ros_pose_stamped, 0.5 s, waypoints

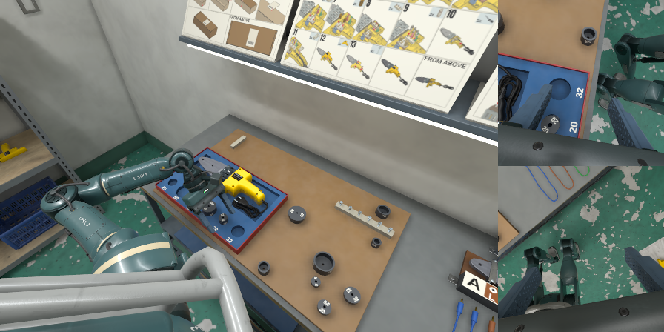R 382 -293 1158, 0 0 -100, 0 -100 0, 110. L 247 371 923, 23 -54 -81, -92 -39 0, 74. Base. Camera 158 -51 1561, 29 65 -71, 90 -44 -4
right_pose: {position: {x: 0.3817, y: -0.2929, z: 1.1583}, orientation: {x: -1.000, y: 0.000, z: 0.000, w: 0.000}}
right_gripper: {position: 0.1100}
left_pose: {position: {x: 0.2471, y: 0.3710, z: 0.9232}, orientation: {x: 0.792, y: -0.528, z: 0.257, w: 0.169}}
left_gripper: {position: 0.0737}
base: {forward: 0.0000, left: 0.0000, turn_left: 0.000}

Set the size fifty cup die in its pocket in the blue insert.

right_pose: {position: {x: 0.3815, y: -0.2921, z: 1.1586}, orientation: {x: -1.000, y: 0.000, z: 0.000, w: 0.000}}
left_pose: {position: {x: 0.2468, y: 0.3717, z: 0.9226}, orientation: {x: 0.792, y: -0.528, z: 0.257, w: 0.169}}
base: {forward: 0.0051, left: -0.0108, turn_left: 0.021}
